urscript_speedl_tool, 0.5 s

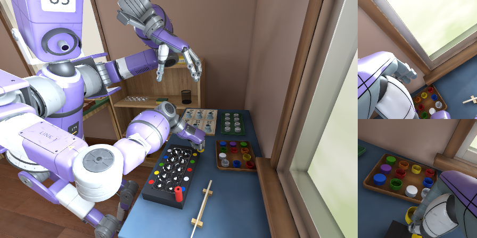R 45 426 545, 9 97 24, 95 -1 -32, 0, tips 15 40 124, 17 52 126, 6 44 68, -10 41 60. L -14 112 485, 0 100 0, -97 0 26, 96, tips 15 12 123, 21 -106 124, 4 -106 125, -13 -107 122. Base. Camera 492, -4 46 89, 100 8 0

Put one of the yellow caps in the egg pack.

speedl(in_tool([-0.025, -0.102, -0.005, 0.00, 0.00, 0.00]), a=5) # right
rq_move(255) # right
set_thumb([0.000, 0.000, 0.000]) # right
set_index([0.000, -0.001, -0.001]) # right
set_middle([0.000, 0.000, 0.000]) # right
set_ring([0.000, 0.000, 0.000]) # right
speedl(in_tool([0.000, 0.000, 0.000, 0.00, 0.00, 0.00]), a=5) # left
rq_move(0) # left
set_thumb([0.000, 0.000, 0.000]) # left
set_index([0.000, 0.000, 0.000]) # left
set_middle([0.000, 0.000, 0.000]) # left
set_ring([0.000, 0.000, 0.000]) # left
set_base([0.000, 0.000, 0.000])
